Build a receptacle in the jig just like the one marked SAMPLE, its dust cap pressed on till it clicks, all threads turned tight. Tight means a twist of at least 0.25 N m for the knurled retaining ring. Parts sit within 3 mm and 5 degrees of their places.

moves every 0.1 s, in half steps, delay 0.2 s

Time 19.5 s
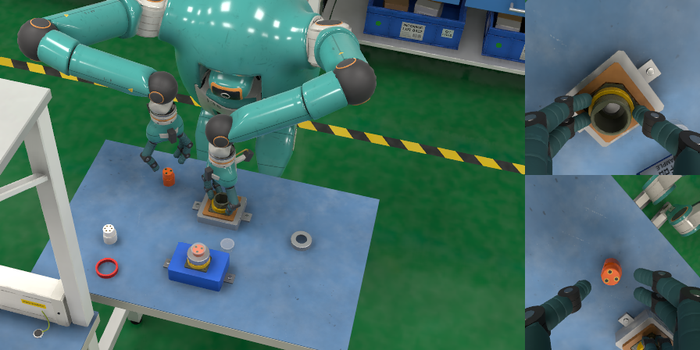C548 R458850573500600500583500555044t500469645i512530646m488530646e387781598 L491856550500600500556500417044t500531645i512470646m488470646e559766556

R499528497t500504501i500496501m500496501 Lt500503500i500496500m500496500
R500520500t500507500i500493500m500493500 Lt500507500i500493500m500494500
R500510500t500511500i500489500m500489500 Lm500494500
R500504500t500503499i500497499m500497499 Lt500505500
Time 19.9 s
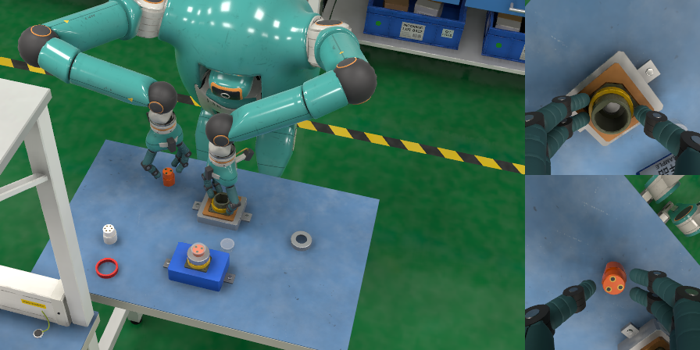C548 R457856573500600500583500555035t500474645i512526647m488526647e387784597 L491856550500600500556500417050t500533645i512467646m488467646e559766556

Rt500508498i500494499m500494499
Rt500503500i500496500m500496500
Rt500505499i500496500m500496500
Rt500509497i500493498m500493498
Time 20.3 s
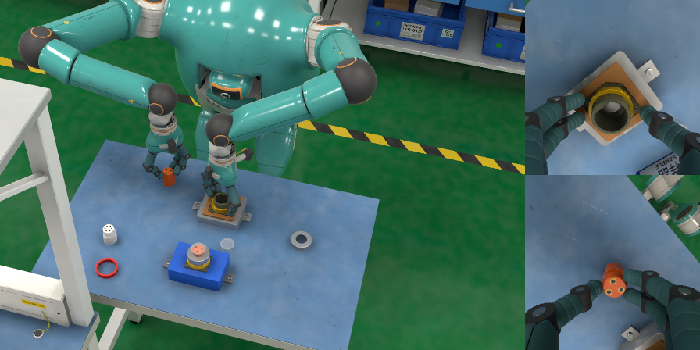C548 R457857573500600500583500555019t500482645i512518646m488518646e387785597 L491856550500600500556500417060t500539645i512462646m488462646e559766556

Rt500514494i500490496m500490496
hold
R500500500500502500500t500514494i500489496m500489496 L500498500
R504492495500510500500t500513495 L500480500
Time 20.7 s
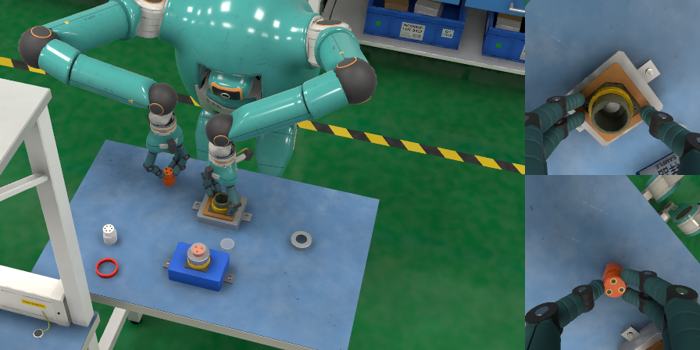C548 R457857573500600500583500555016t500484644i512517646m488517646e387785597 L491856550500600500556500417060t500539645i512462646m488462646e559766556

R513484491500520500500 L501462498
R526478484500540500500 L512460493
R536474475500560500500e535476479 L531466486t500505500i500496500m500496500
R543470472500568500500 L560480473i500495500m500495500
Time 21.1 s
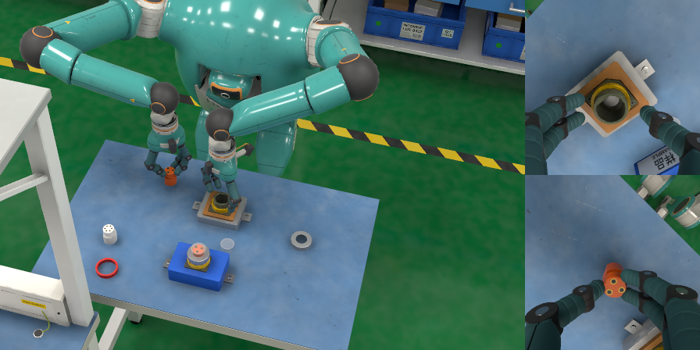C548 R459855571500600500589500545016t500484644i512517646m488517646e388784596 L491851550500600500556500417060t500539645i512462646m488462646e560764557

R544470473500570500500 L584494460
R544472473500572500500 L597506456
R543470472500572500500e544476482 L600510455
R543472472500572500500e545474484 L599516457
